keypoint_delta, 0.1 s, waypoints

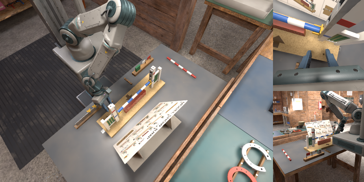R -197 809 349, 28 90 -34, -40 -21 -89, 40. Base. Camera 1686, -3 87 49, 100 3 0

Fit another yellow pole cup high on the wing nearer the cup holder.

R446518482538478486508499502 B500500500
